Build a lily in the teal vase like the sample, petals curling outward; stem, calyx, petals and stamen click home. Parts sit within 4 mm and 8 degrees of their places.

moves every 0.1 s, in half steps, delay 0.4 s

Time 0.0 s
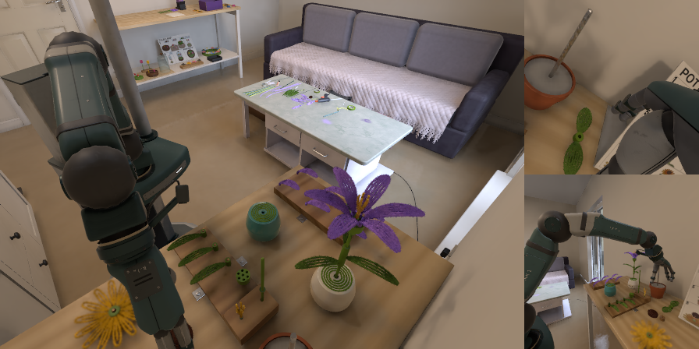C542 R468606285501600500547500412096t515488623i521606624m504606625e409546386

hold
R500498500
R500492500e500492500
R500482500e500482500
R500474500e500472500
R500466500e500464500
R500458500e500458500
R500450500e500456500
R500446500e500456500
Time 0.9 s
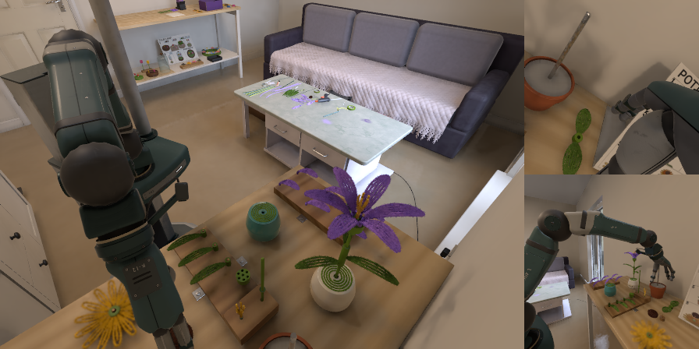C542 R468604285501600500547500412096t515488623i521606624m504606625e409543386

R500448500e500456500
R500454500e500456500
R500458500e500456500
R500458500e500456500
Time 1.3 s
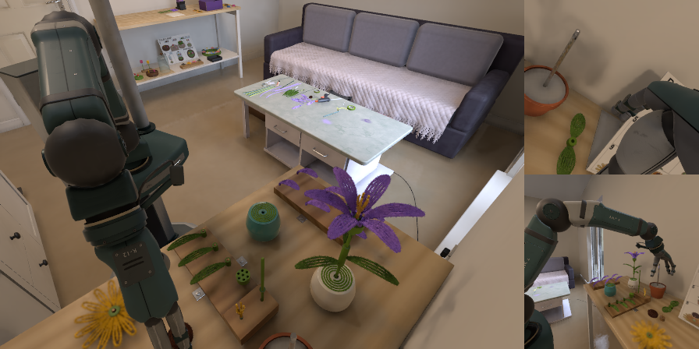C542 R468594286501600500547500412096t515488623i521606624m504606625e408534387

R500456500e500456500
R500458500e500456500
R500456500e500456500
R500458500e500456500
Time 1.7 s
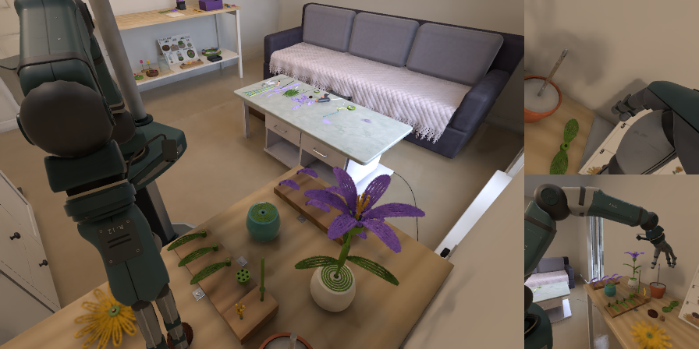C542 R468585286501600500547500412096t515488623i521606624m504606625e408525387

R500454500e500456500
R500456500e500456500
R500456500e500456500
R500458500e500456500
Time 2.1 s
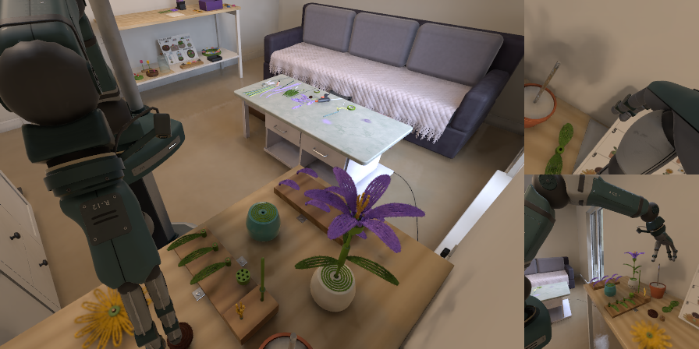C542 R468576286501600500547500412096t515488623i521606624m504606625e408516387

R500456500e500456500
R500454500e500456500
R500456500e500456500
R500458500e500456500
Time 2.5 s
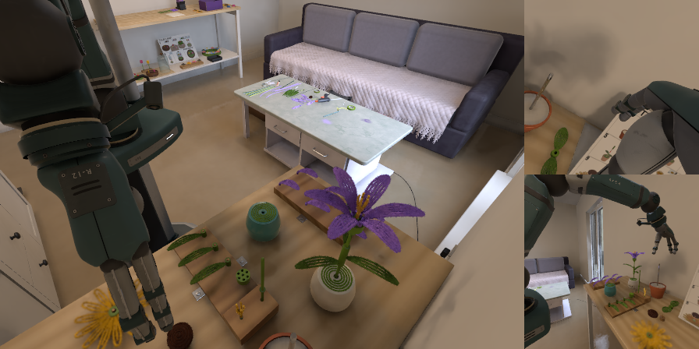C542 R468566286501600500547500412096t515488623i521606624m504606625e408506387

R500458500e500456500
R500454500e500456500
R500456500e500456500
R500456500e500456500
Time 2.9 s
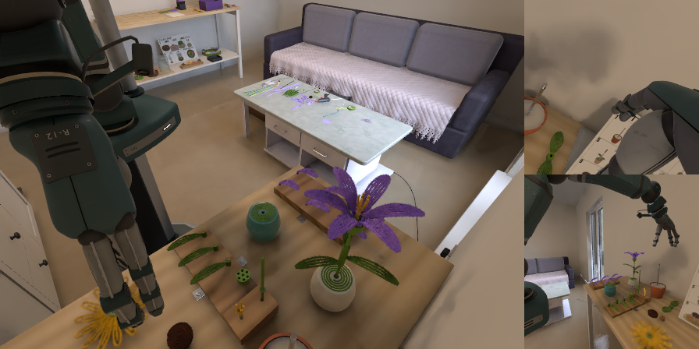C542 R468557286501600500547500412096t515488623i521606624m504606625e408497387

R500458500e500456500
R500456500e500456500
R500456500e500456500
R500460500e500456500
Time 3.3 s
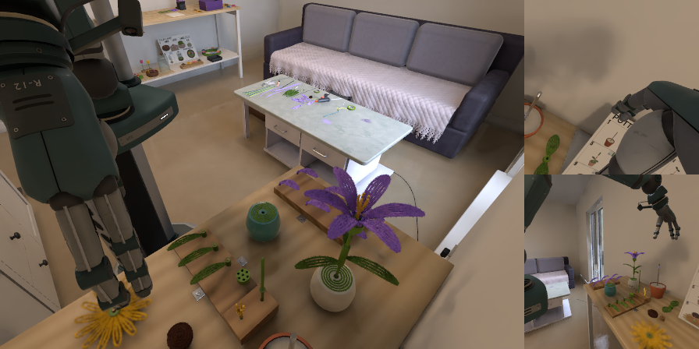C542 R468548286501600500547500412096t515488623i521606624m504606625e408488387

R500466500e500456500
R500474500e500464500
R500484500e500478500
R500494500
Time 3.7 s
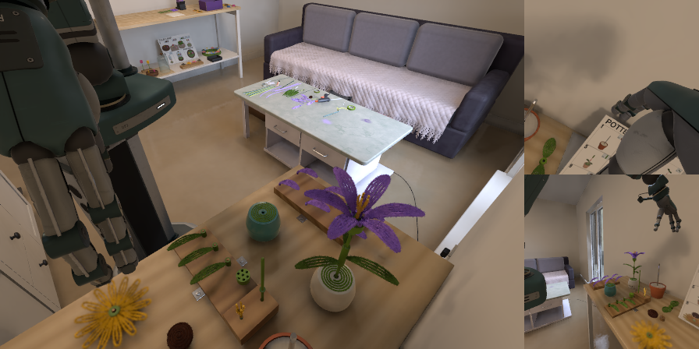C542 R468539286501600500547500412096t515488623i521606624m504606625e408479387

hold
hold
B496500500
B485500500
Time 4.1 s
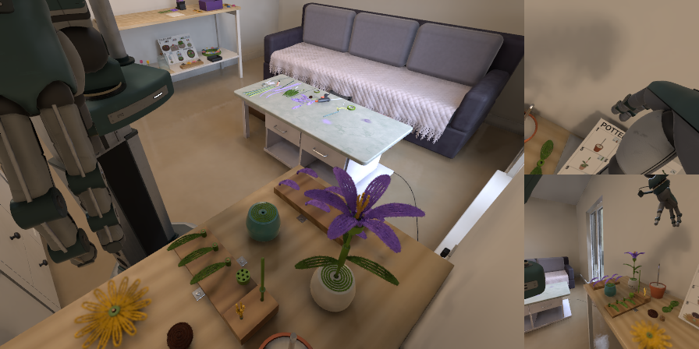C542 R468535285501600500547500412096t515488623i521606624m504606625e409474386

B472500500
R492494504 B465500500
B469500500
B483500500
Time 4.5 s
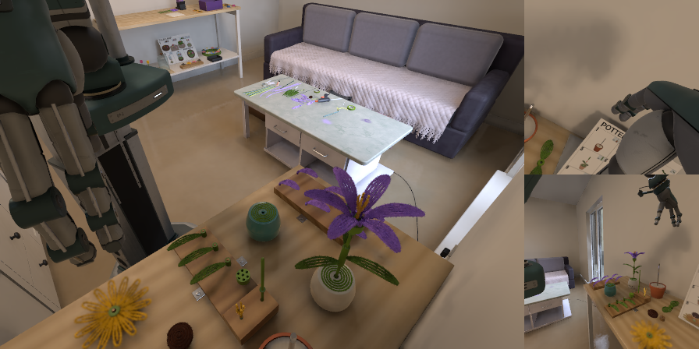C542 R467535286500600500547500412096t515488623i521606624m504606625e407474387

hold
hold
hold
hold
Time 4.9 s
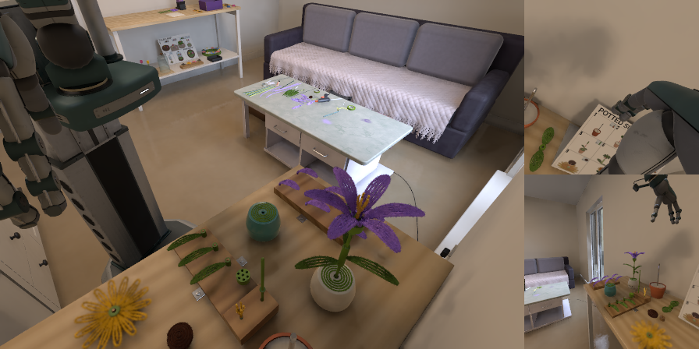C542 R454534293501600500547500412096t515488623i521606624m504606625e396474393

hold
hold
hold
R498506500
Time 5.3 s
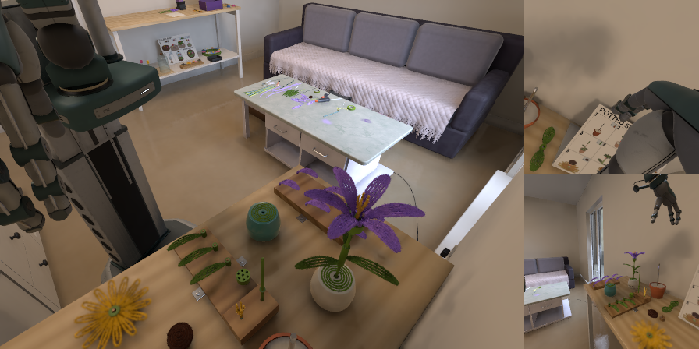C542 R456534292501600500547500412096t515488623i521606624m504606625e396474393

R498512500e500514500
R500516500e500518500
hold
hold
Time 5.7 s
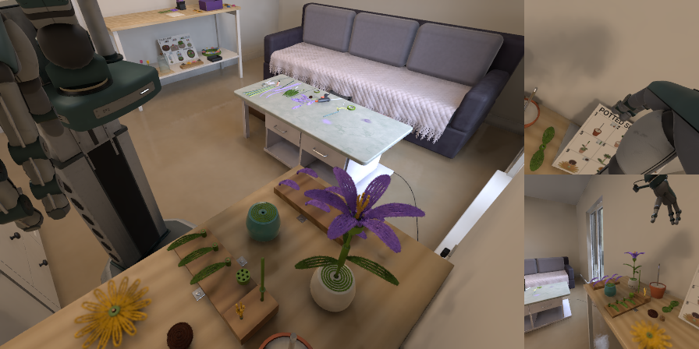C542 R456535292501600500547500412096t515488623i521606624m504606625e396474393

hold
hold
R502504500t500501500i500499500m500499500
R510514504500498500500t500512501i500488501m500488500
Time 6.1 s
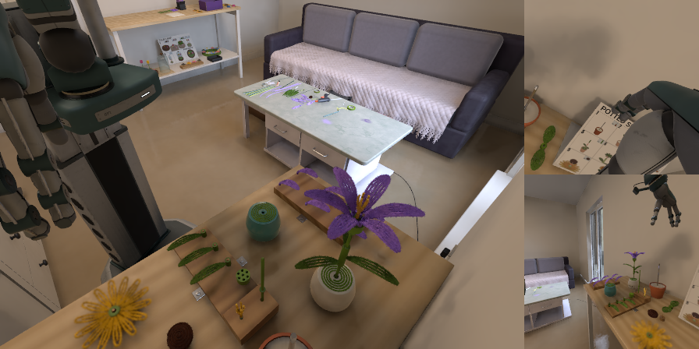C542 R456537292501600500547500412096t515488623i521606624m504606625e396476393

R522528510500496500500t500512501i500486501
R538550516500492500500t500514501i500487500m500488500
R552568522500490500500t500513500i500488500m500488500
R560580527500488500500t500512500i500488500m500488500
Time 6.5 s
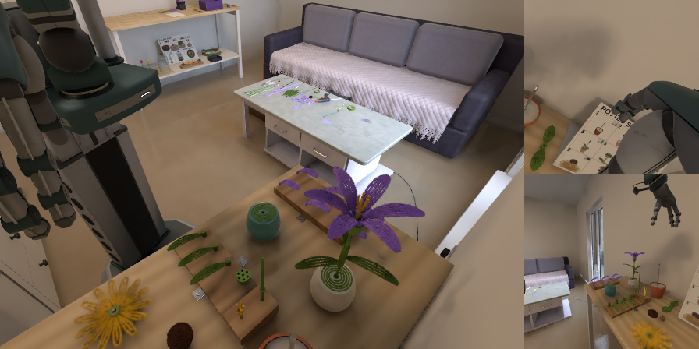C542 R456538292501600500548500412095t515492624i521601625m504603625e397476393

R562582527500488500500t500512500i500488500m500488500
R564582527500488500500t500511500i500488500m500488500
R564584529500488500500t500510500i500490500m500488500
R564582529500488500500t500509500i500495500m500495500
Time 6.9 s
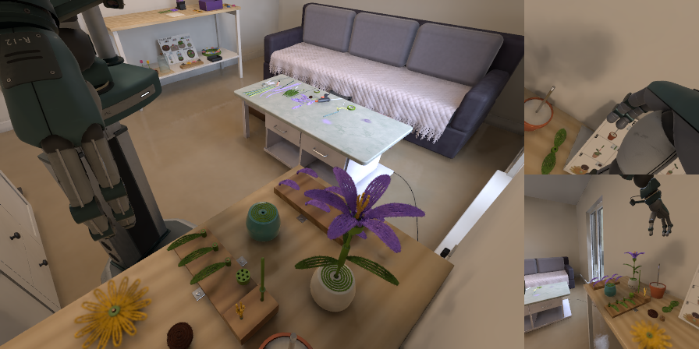C542 R466551296500600500553500415061t515509624i521583625m504586625e401478391

R564582529498488500500t500502500i500497500m500495500
R564582529498488500500t500503500
R564582529500488500500t500506499i500495499m500497499
R562580529500490500500t500501500i500499500m500499500
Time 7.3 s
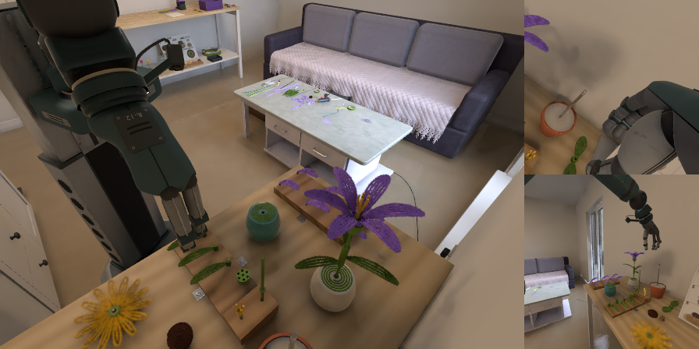C542 R479568302500600501561501420035t515521625i521571625m504573625e408483387

R558576527500490498500t500501500
R546560520500492498500t500499500
R532540514500494500500i500501500
R516520510
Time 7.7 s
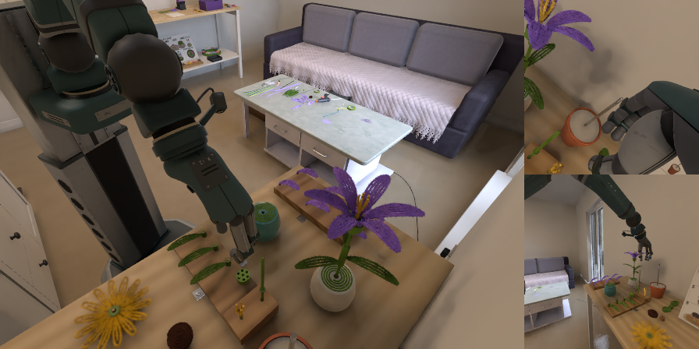C542 R491585307499600501567501426028t515526624i521567625m504570625e417490383

R506506504
hold
hold
R500510500
